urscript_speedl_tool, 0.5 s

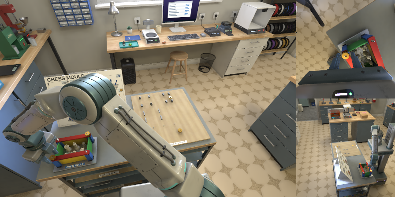R -430 644 275, 0 100 0, 21 0 98, 35. Base. Camera 747, 0 71 71, 100 0 0

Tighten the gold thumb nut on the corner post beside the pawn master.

speedl(in_tool([-0.001, 0.002, 0.001, 0.00, 0.01, -2.17]), a=5)
rq_move(175)
set_base([0.000, 0.000, 0.000])
